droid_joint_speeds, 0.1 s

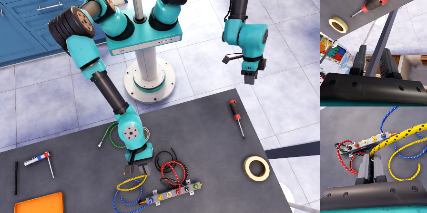R joints -6 50 82 -105 14 -77, 895 -151 1021, 78 6 -62, -6 -98 -18, 6. L joints 3 19 115 -66 25 93, 645 369 1060, 51 13 -85, -63 73 -27, 30. Camera 906 -84 1769, -32 6 -95, 25 97 -2

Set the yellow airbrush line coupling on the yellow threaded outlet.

[0.11, 0.53, -0.62, -0.38, -0.04, -0.27, 1.00, 0.00, 0.00, 0.00, 0.00, 0.00, 0.00, 0.68]
